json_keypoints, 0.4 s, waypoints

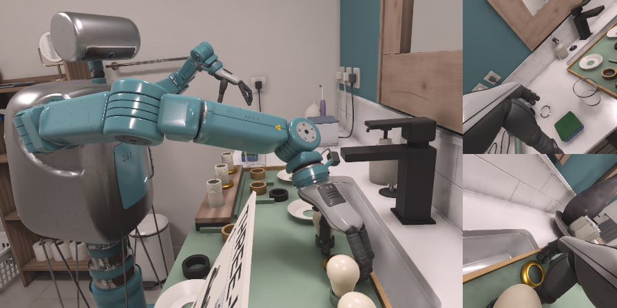R 671 -374 31, 0 -1 -100, 46 -89 1, 66, tips 15 6 125, 24 88 126, 6 88 125. L 428 333 227, 0 0 -100, -100 0 0, 96, tips 15 12 123, 21 -106 124, 4 -106 125. Base. Camera 567 -836 368, -14 95 -28, 99 11 -9
{"right": {"points": [670.2, -372.2, 151.1, 650.7, -335.2, 30.6, 690.5, -412.0, 31.7], "thumb": [14.9, 6.2, 124.5], "index": [23.8, 87.6, 125.6], "middle": [6.0, 87.8, 125.3]}, "left": {"points": [428.2, 333.1, 346.7, 370.1, 333.1, 226.7, 486.1, 333.1, 226.7], "thumb": [15.2, 12.0, 123.1], "index": [21.2, -105.7, 124.2], "middle": [4.1, -106.2, 125.3]}, "base": [0.0, 0.0, 0.000]}

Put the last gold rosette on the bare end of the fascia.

{"right": {"points": [670.3, -372.3, 149.5, 653.1, -339.5, 29.0, 688.7, -408.1, 30.0], "thumb": [14.7, 11.0, 124.5], "index": [23.8, 83.6, 125.6], "middle": [6.0, 82.8, 125.3]}, "left": {"points": [428.1, 333.2, 346.6, 370.1, 333.2, 226.6, 486.1, 333.2, 226.6]}}
